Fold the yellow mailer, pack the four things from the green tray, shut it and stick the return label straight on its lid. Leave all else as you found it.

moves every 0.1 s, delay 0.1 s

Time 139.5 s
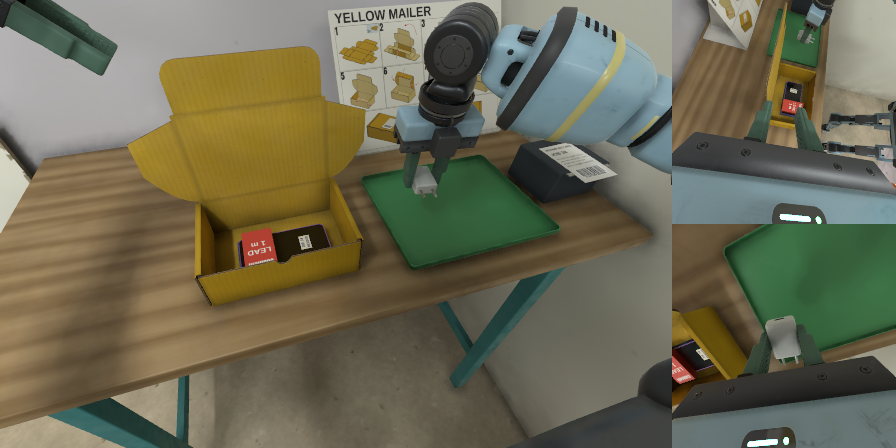C546 R533585354499600509599500515036e598544309 L439531341568571520529500404032e395531264 E483546

R454494474499494500500e469497511
R452496477500495500500e467497510
R451498480500495500500e464498509
R449501485500496501500e458499508
R450506489e457502506
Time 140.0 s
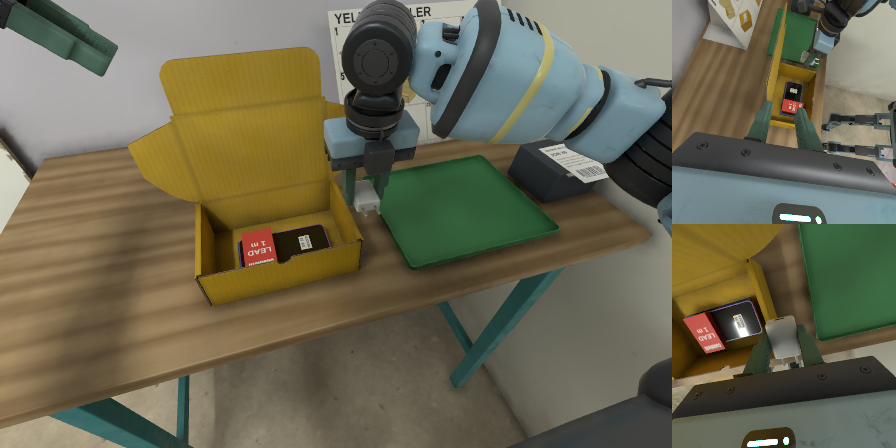C546 R505582340498600508596500526036e577542316 L439531341568571520529500404032e395531264 E483546

R456508492500498500500e462502503
R466507494
R482504497
R495502499
hold
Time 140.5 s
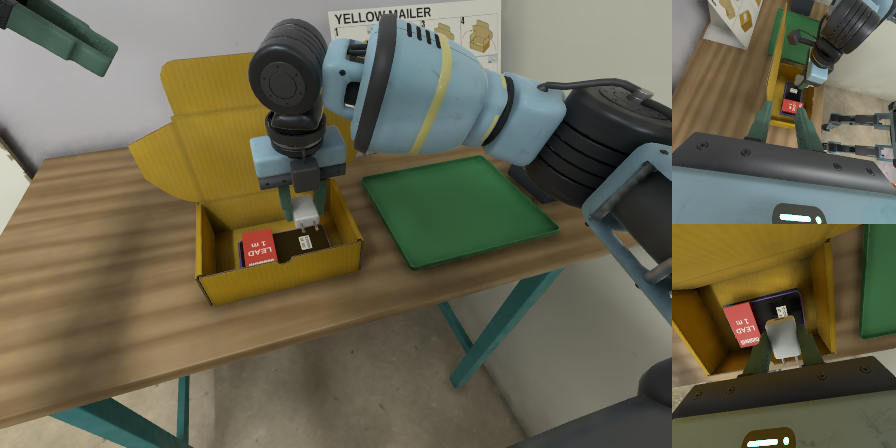C546 R487585337498600508596499528036e563543317 L439531342568571520529500404032e395531264 E483546

hold
R500517501
R500534501
R501539500
R501531500
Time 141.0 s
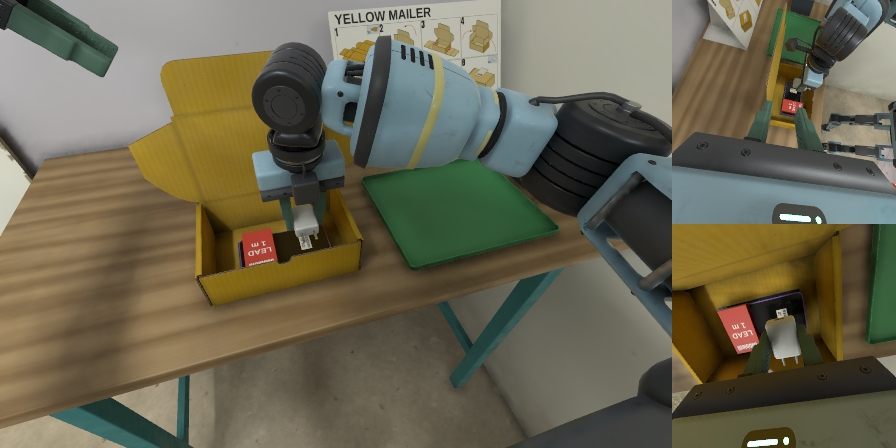C546 R487595338498600508596500528036e564549316 L439531341568571520529500404032e395531264 E483546

R501522499
R500514500
R500507500
hold
hold
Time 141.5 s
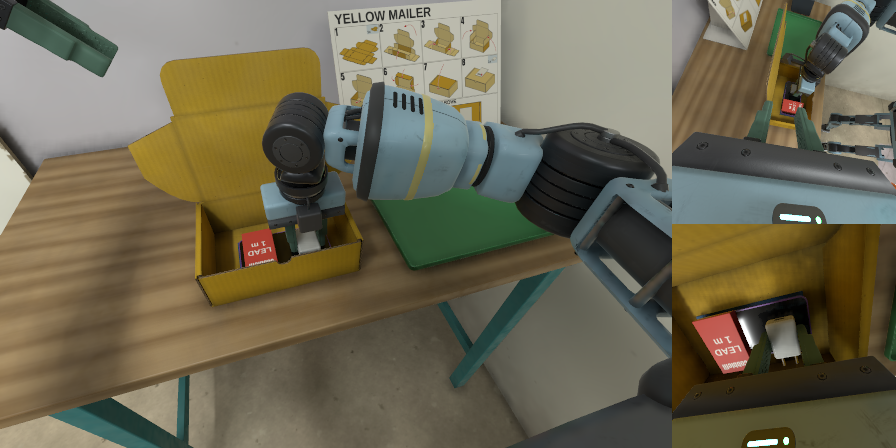C546 R488604337498600508596500528036e564553316 L439531341568571520529500404032e395531264 E483546

R500499500500500500510
hold
hold
hold
R500497500
R500480499e502487501
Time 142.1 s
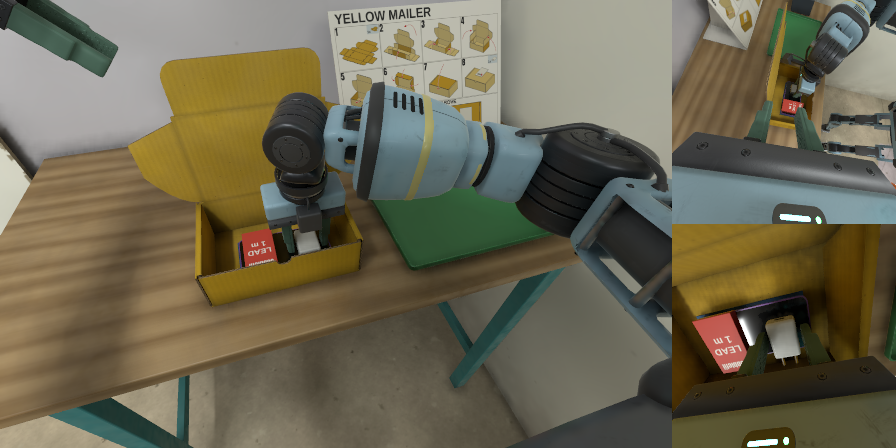C546 R488603337498600508596500528046e564553316 L439531341568571520529500404032e395531264 E483546

R500461498e500478502
R501455497e499475502
R502460498500499500497
R505467501501497502500
R508473504501494503500
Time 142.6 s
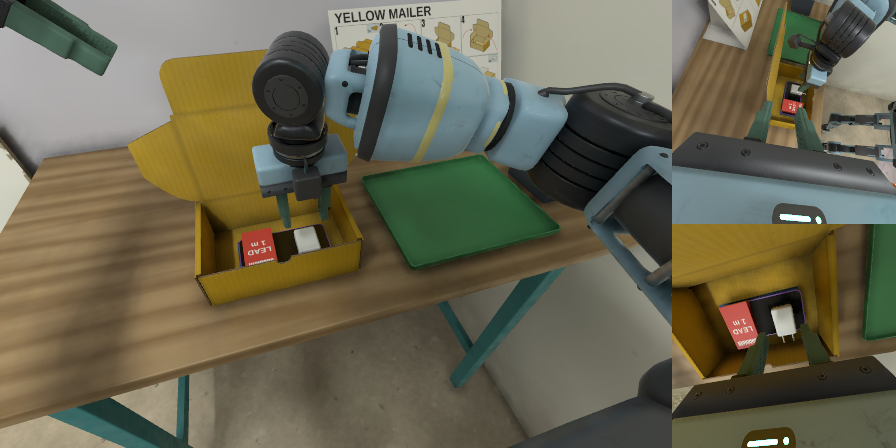C546 R488583336497600509596500530043e565541317 L439531341568571520529500404032e395531264 E483546

R514477506502491504500
R517478507503488505497
R520480509503485507500
R520483509504484507500
R520486509504484507500
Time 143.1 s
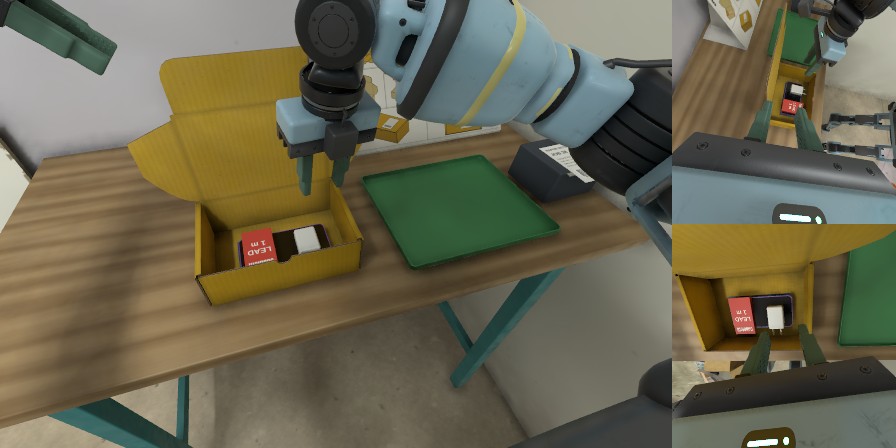C546 R497571340485598512587507549040e579539315 L439531341568571520529500404032e395531264 E483546

R520487509504484507497
R520488509504484508500
R519489508504484508497
R518490508504484507500e526501491
R517490508503484507500
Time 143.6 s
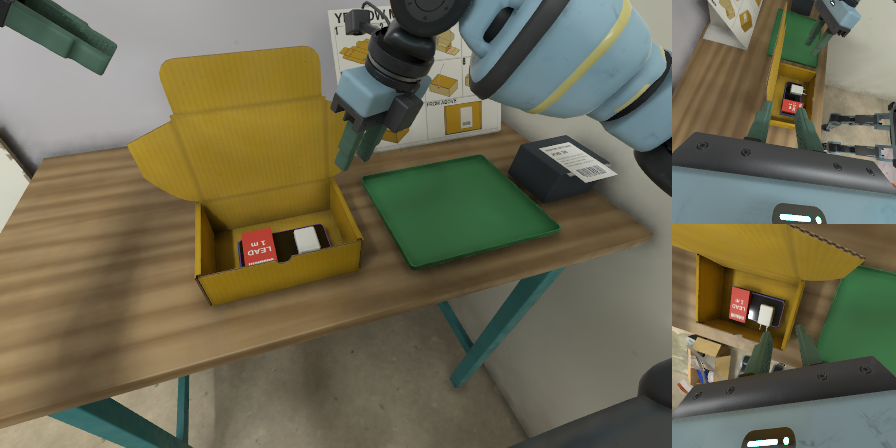C546 R507565345468594512566513574034e594541311 L439531341568571520529500404032e395531264 E483546

R515490507503484507500
R513492507504484507500
R510492509504484507500
R508492511504484507500
R506493513504484507500
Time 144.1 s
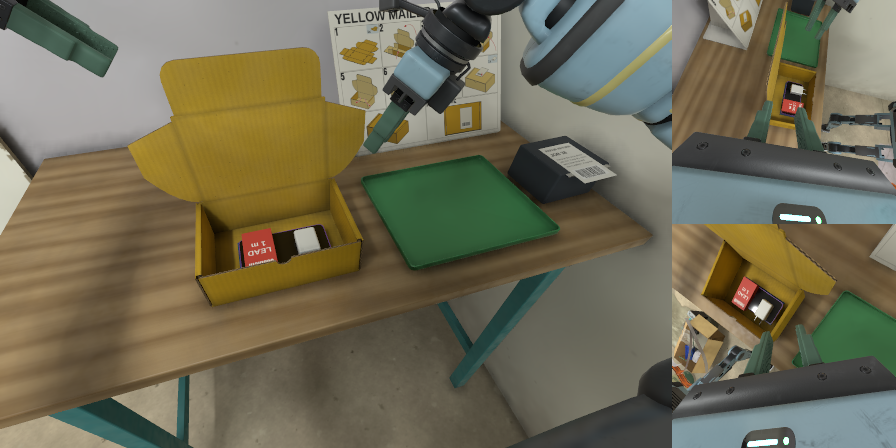C546 R515560349453588507539514591034e601544308 L439531341568571520529500404032e395531264 E483546

R504493515504484508500
R503494516504484508500
R502495517504484507500
R502495517504484507500
R502494518504484507500
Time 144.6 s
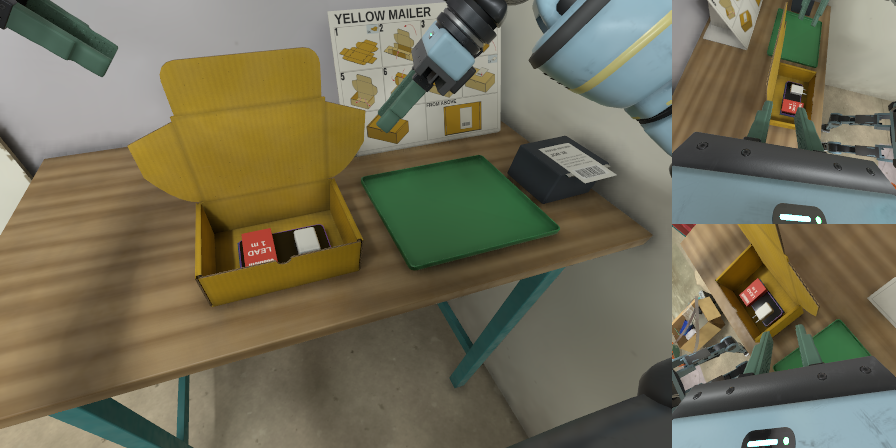C546 R517557358441580497509510599034e597546310 L439531341568571520529500404032e395531264 E483546

R501495519504484507500
R500495519504484508500
R500496517504485507500
R501496515503487506500
R500497511502491504500
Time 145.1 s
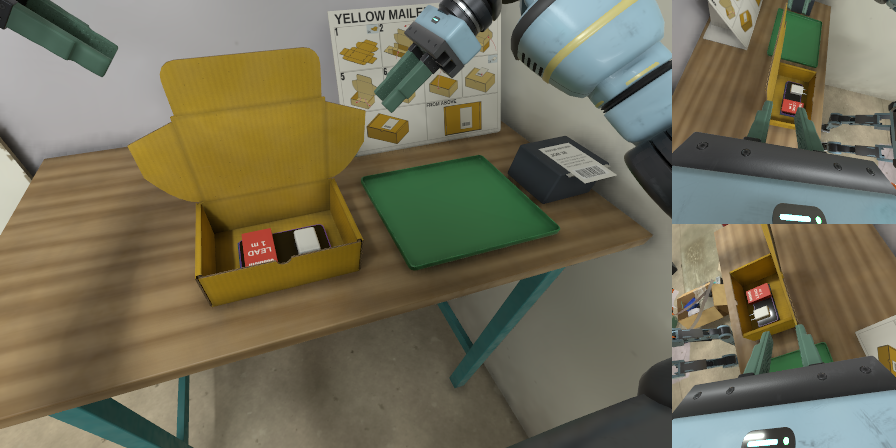C546 R517554367433572483479503598034e586544314 L439531341568571520529500404032e395531264 E483546

R500499507502495502500
R500499503
hold
R500500500500500500500
hold
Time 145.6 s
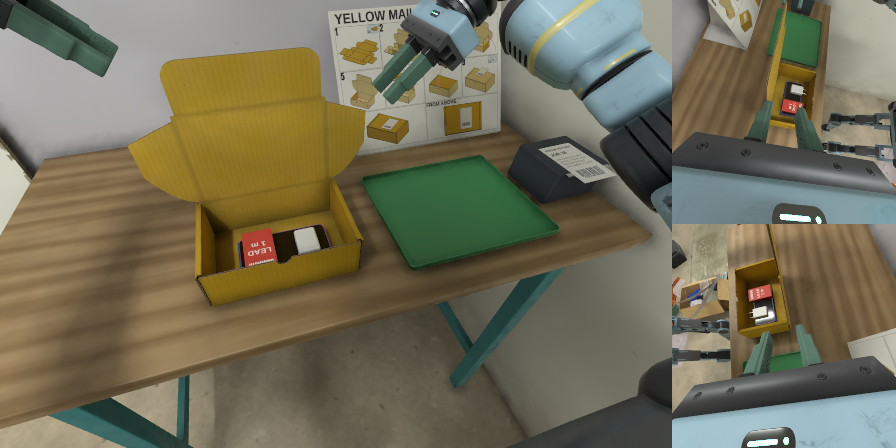C546 R517553370432571480472500596034e582542315 L439531341568571520529500404032e395531264 E483546

hold
L507507511500500500504
L514513521500500500506
L519517520
L519517514
L517518509
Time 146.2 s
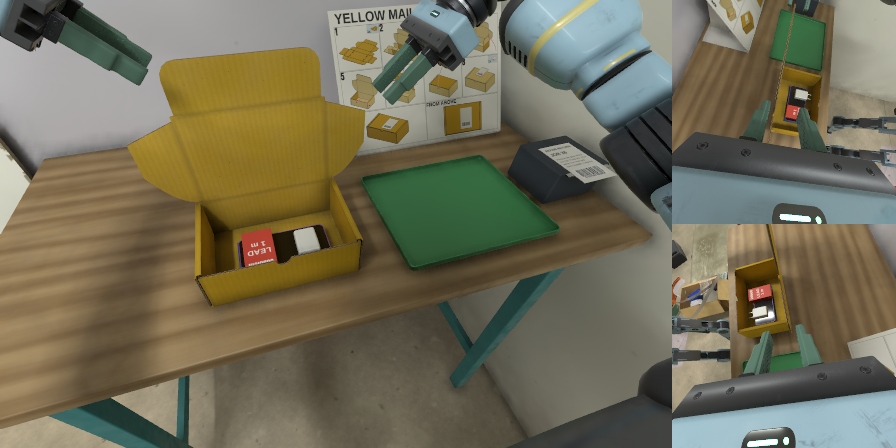C546 R517553370432571480472500596034e582542314 L446538349568571520529500404038e402533269 E483546

L517517506
L514514504
L510510503
L504506501
L501502500500500500495
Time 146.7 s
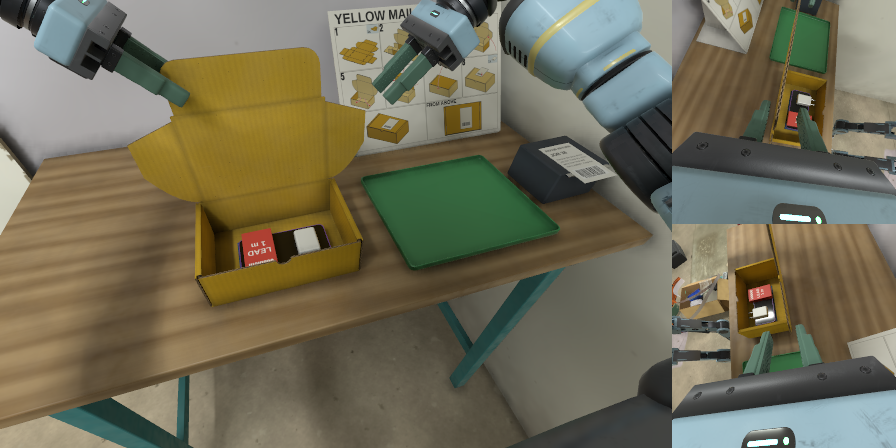C546 R517553370432571480472500596034e582542315 L452544351568571520529500404038e404537271 E483546

hold
L500499500500500500495
L500500500500500500495
L500500500
L500500500500500500495
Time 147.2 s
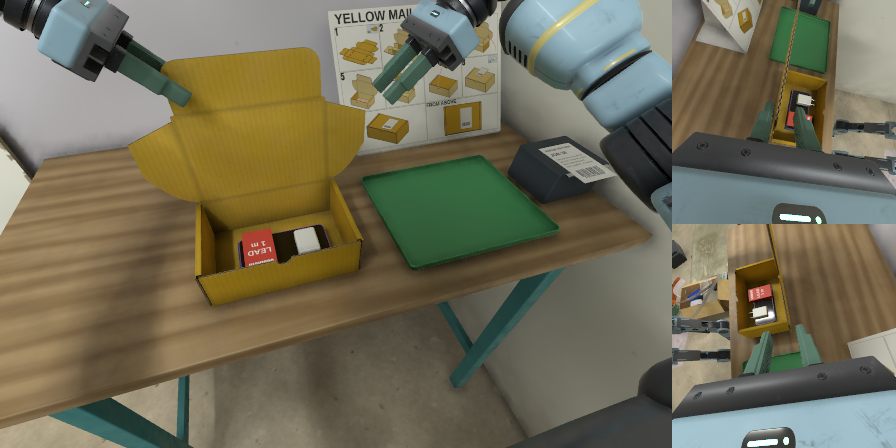C546 R517553370432571480472500596034e582542315 L452544351568571520529500404028e404537271 E483546

hold
L500500500500500500495
hold
L500500500500500500495
hold
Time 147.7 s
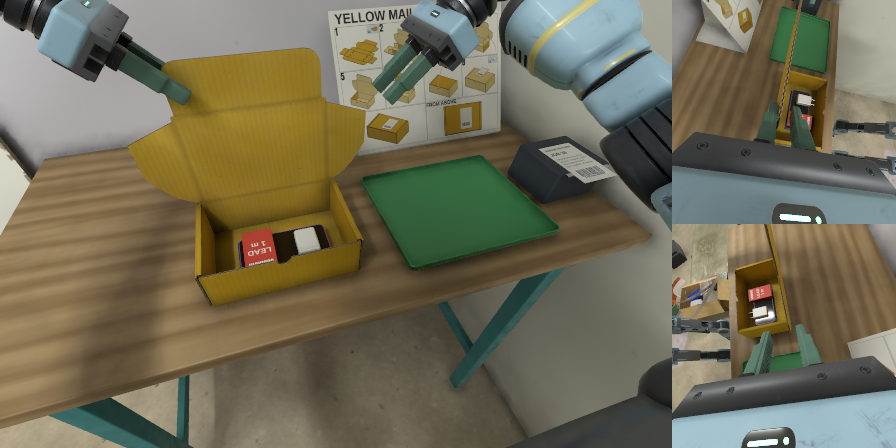C546 R517553370432571480472500596034e582542315 L452544351567571520529500404013e404537271 E483546

L500500500500500500496
hold
L500500500500500500497
hold
L500500500500500500497
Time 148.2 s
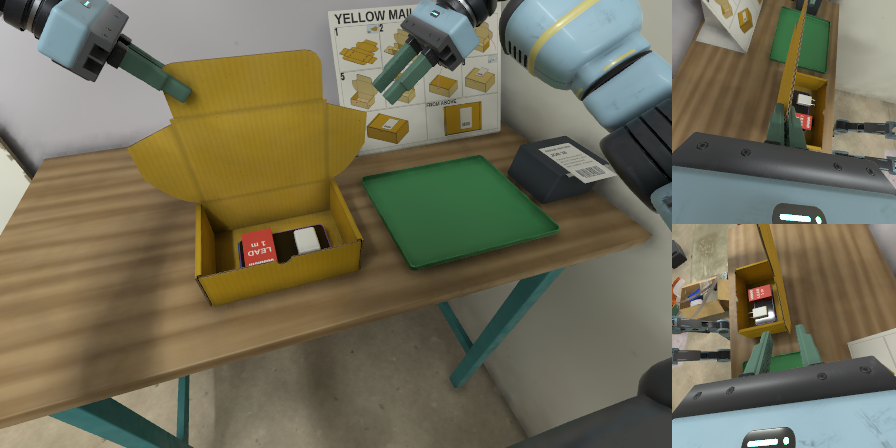C546 R517553370432571480472500596034e582542315 L452544351568571520529500404003e404537271 E483546

hold
hold
L500500500501500500504
L501501498506500502500
L501503496513500504500e478509488
L501504495518500505500e473512484
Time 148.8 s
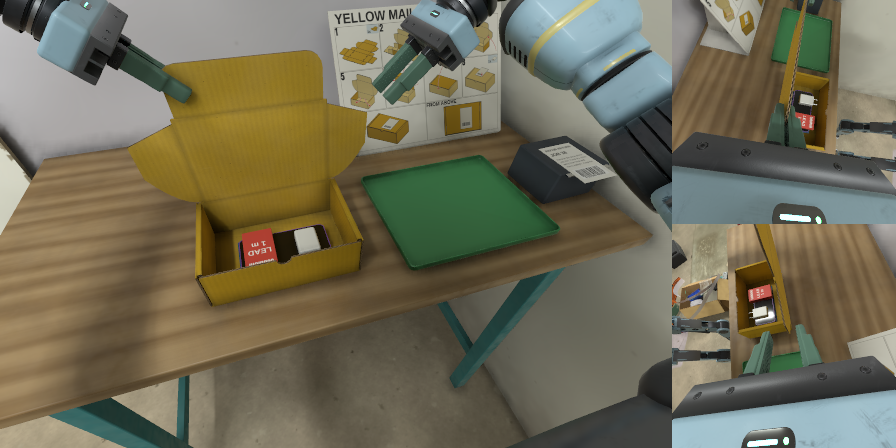C546 R517553370432571480472500596034e582542314 L452544350566570527528510405002e399538268 E483546

L501505494520500506500
L501506494523500507500
L501507494526500508500
L501508494528500508500
L501509495527500508500
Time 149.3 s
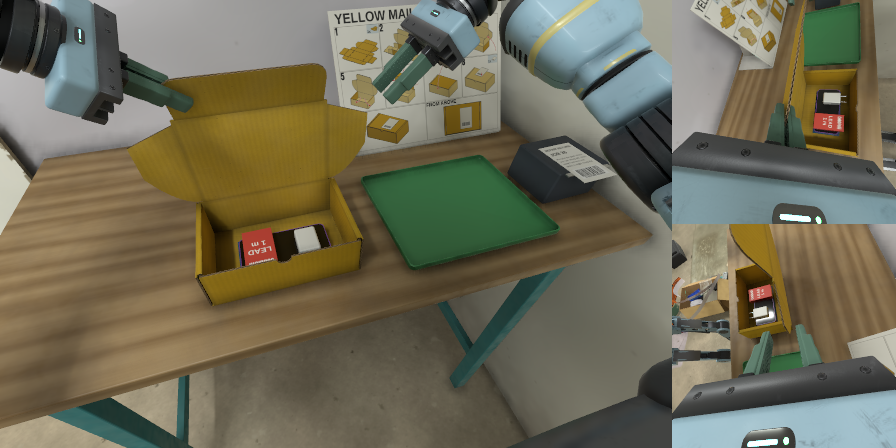C546 R517553370432571480472500596034e582542315 L453545346556560557524554419002e385547258 E483546

L501510496527500508500e482517479
L501510497527500508500
L501511497526501508500
L500511498525501508500
L500511498525501507500
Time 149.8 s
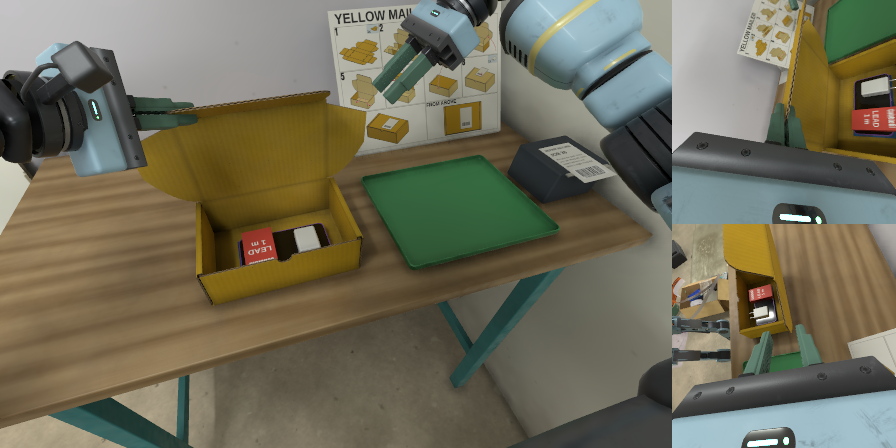C546 R517553370432571480472500596034e582542315 L454548344549532581513589457002e378557247 E483546

L500511499526501507500
L500511500526501508500
L500511501525501508500
L500510502525501508500
L500510502525501508500
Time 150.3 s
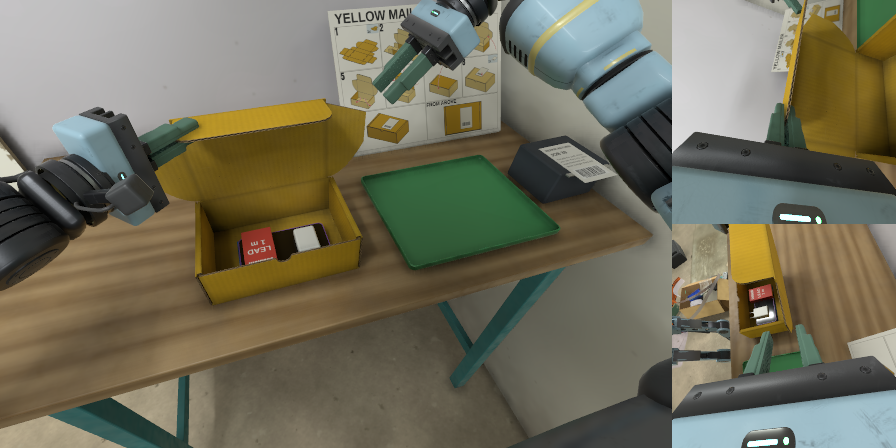C546 R517553370432571480472500596034e582542315 L454552343547496588499600505002e380578240 E483546

L500510503527500509500
L499510503529500509500
L498508504526500508500
L498506503518499505500
L499501501501499500500
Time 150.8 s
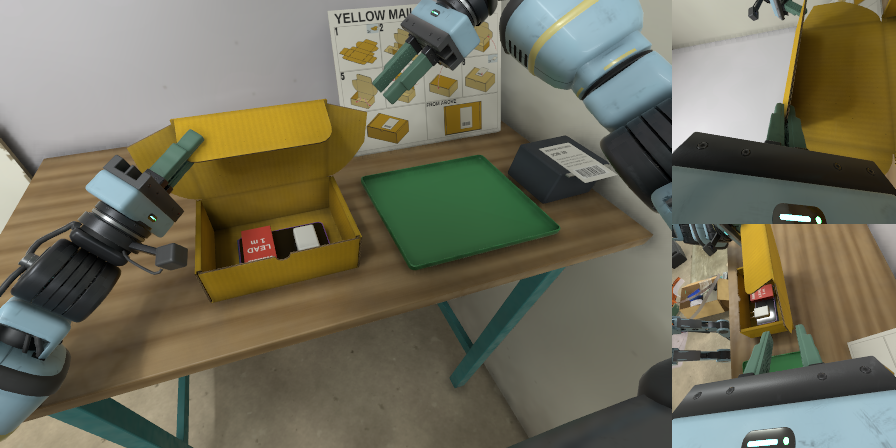C546 R517553370432571480472500596034e582542314 L454556344551464578486586549002e393598235 E483546

L500496500484499495500
L500493499474500492500
L500492499471500491500
L500492499471500491500e476451512
L500493499473500492500
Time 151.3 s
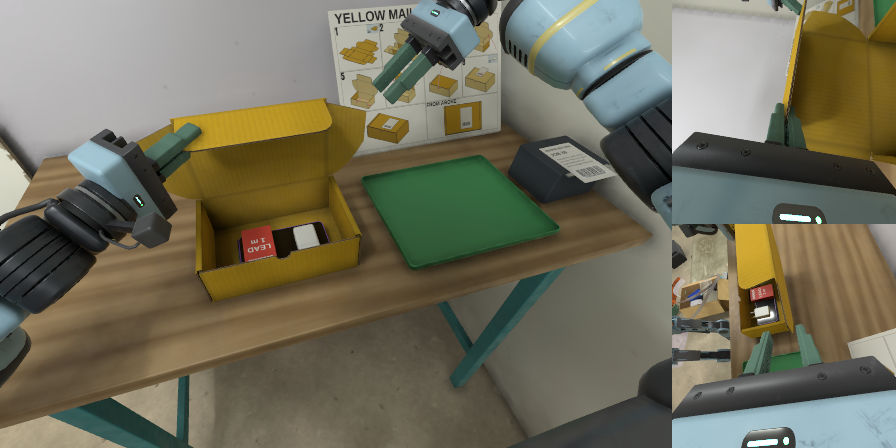C546 R517553370432571480472500596034e582542315 L455553343547491588496599512002e382583238 E483546

L500493500474501492500
L500493501474500492510
L500493502475500492506
L500493502478500493514
L499495502482501495500
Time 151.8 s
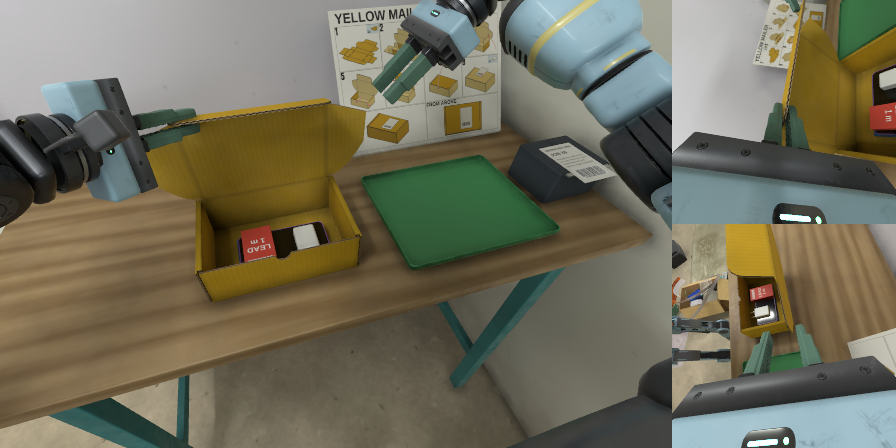C546 R517553370432571480472500596034e582542314 L454549344549529582512591461012e377556246 E483546

L499495500485501496517
L497491494488500496500
L493486487490500497503
L485484482490500497500
L478486480489500496500
